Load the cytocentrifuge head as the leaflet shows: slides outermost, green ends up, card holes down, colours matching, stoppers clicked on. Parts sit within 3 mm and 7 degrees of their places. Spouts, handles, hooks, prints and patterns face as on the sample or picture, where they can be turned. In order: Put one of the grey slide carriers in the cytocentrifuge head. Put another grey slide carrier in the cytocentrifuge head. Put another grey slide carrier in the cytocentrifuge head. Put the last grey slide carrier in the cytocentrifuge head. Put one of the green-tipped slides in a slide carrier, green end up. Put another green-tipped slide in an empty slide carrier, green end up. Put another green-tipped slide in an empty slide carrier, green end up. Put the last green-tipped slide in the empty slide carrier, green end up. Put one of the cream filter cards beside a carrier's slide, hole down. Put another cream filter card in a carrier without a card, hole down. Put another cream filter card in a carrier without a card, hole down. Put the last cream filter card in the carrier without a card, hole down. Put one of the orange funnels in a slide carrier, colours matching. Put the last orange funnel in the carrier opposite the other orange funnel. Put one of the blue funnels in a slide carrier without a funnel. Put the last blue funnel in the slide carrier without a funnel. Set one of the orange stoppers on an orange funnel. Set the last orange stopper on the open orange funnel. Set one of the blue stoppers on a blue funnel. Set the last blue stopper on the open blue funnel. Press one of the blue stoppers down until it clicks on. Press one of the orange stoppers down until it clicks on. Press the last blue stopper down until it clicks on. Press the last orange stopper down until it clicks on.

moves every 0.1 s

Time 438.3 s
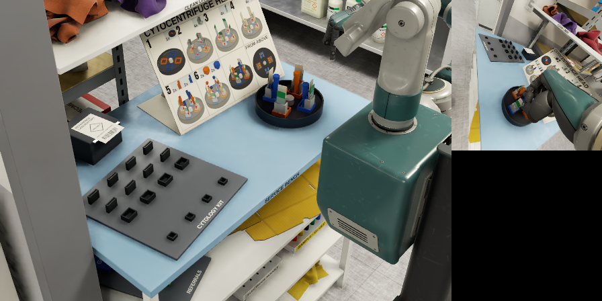C540 R568726617480597485404478482000t520541601i516567629m506545590r490538575l478537564e648685566

Rt495449532i503541499m498552543r497544552l497525545
Rt497455514i505531495m499551525r498561540l493560537
Rt499473500m500532507r499550516l493559516
Rm500517500r500526500l498538495
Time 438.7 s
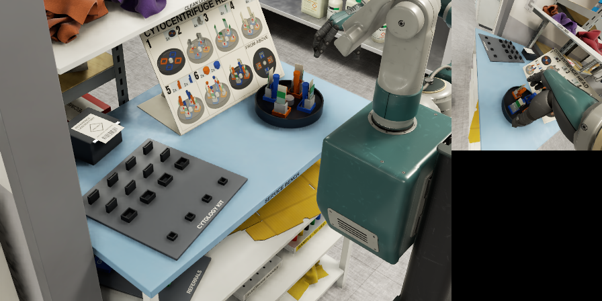C540 R568726617480597485404478482096t516490624i521605624m504600626r488598624l471595607e648685566

Rt499496499r500512498l501514494
Rl501506496
hold
hold
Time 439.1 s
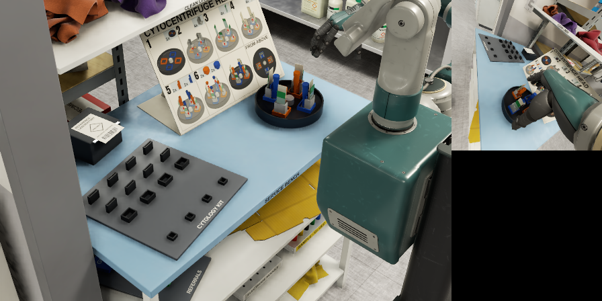C540 R568726617480597485404478482096t515488623i521606624m504606625r488606622l473601604e648685566

hold
hold
hold
hold
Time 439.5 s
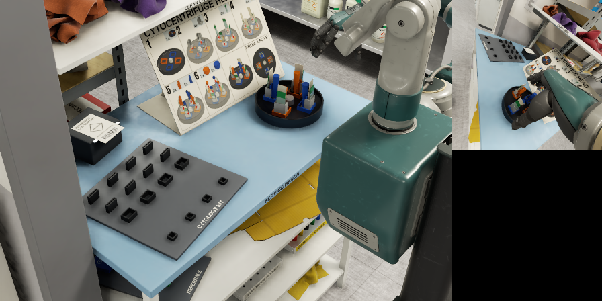C540 R568726617480597485404478482096t515488623i521606624m504606625r488606622l473601604e648685566

hold
hold
hold
hold
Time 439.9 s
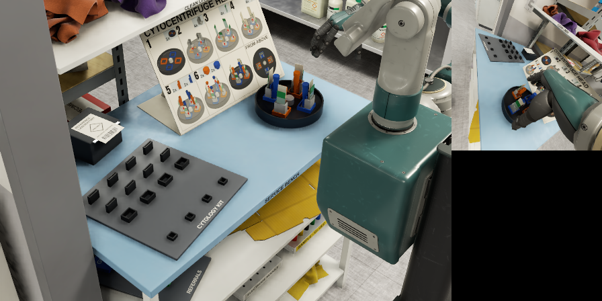C540 R568726617480597485404478482096t515488623i521606624m504606625r488606622l473601604e648685566

done
